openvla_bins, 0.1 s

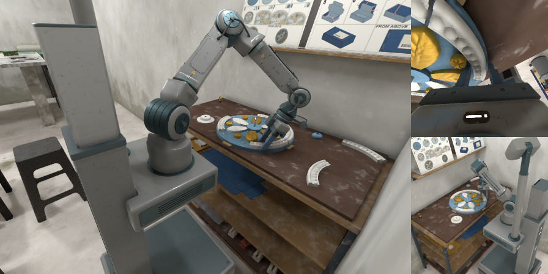R 240 27 806, -45 78 44, -3 48 -88, 41. Base. Camera 458, 2 -87 -49

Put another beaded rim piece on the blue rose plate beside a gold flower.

129 125 126 128 128 128 94 128 128 128
